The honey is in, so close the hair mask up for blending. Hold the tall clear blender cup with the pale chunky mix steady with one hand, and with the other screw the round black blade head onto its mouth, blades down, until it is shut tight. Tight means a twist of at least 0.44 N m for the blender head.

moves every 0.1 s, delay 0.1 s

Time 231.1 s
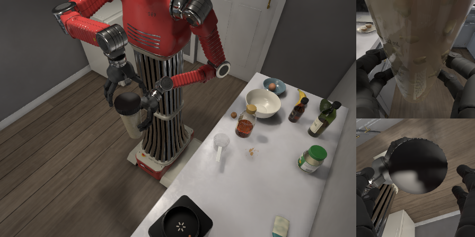C551 R449650410501600495414498449123t518431647i518569647m482569646r482431646e390604470 L450697406445524420418500557067t518542646i518459646m482461647r482540646e554687495

R496482524484500497500e461495517 L515495491500499500500
R496487523483500497500 L523494485500498500500
R496492524484500496500 L532493480500497500500
R496493526484500496500 L539492475499496501500
R496496529486500497500e473513518 L543494472499495501500e523488493
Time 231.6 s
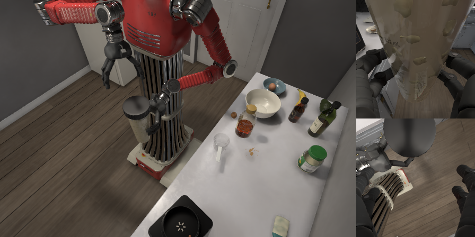C551 R446644422507593464413488452123t518431647i518569647m482569646r482431646e370604480 L465695397448524418416500554067t518542646i518459646m482461647r482540646e564682490

R496498527489499498500e480515515 L542494473500495500500e520488494
R497500519494499499500 L541496473500494500500e516489495
R498500511497500499500 L541497472500492500500e513490497
R499500506 L542500471500491499500e509493498
L542500472499490500500
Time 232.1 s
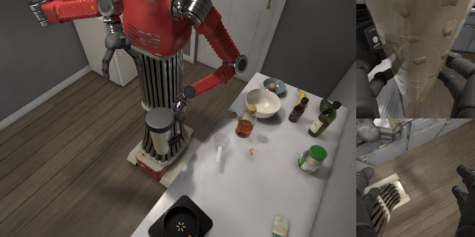C551 R445644431510588453413485453123t518431647i518569647m482569646r482431646e363609485 L488695380458524412410500543067t518542646i518459646m482461647r482540646e573676487

L542502473499489500500
L541504474500489500500
L540507473500487500500
L539510473500485500500e481514502
L537513475500483500500e473519503
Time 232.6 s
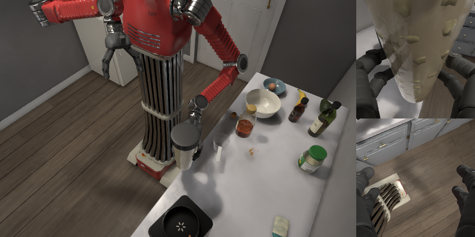C551 R445644431510588454413485453123t518431647i518569647m482569646r482431646e363609485 L511699364479524405402499521067t518542646i518459646m482461647r482540646e570678487

L534515477500482500500
L528517481499482499500
L523518484499483499500
L517519488500485500500
L513520491500487500500
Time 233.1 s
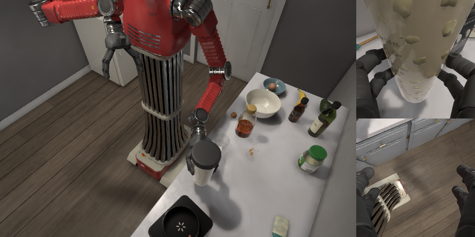C551 R445644431510588454413485453123t518431647i518569647m482569646r482431646e363609485 L528712353513524404401499487067t518542646i518459646m482461647r482540646e551689486

L509521495500491500500
L506520497
L503517499
L501513500
L500508501
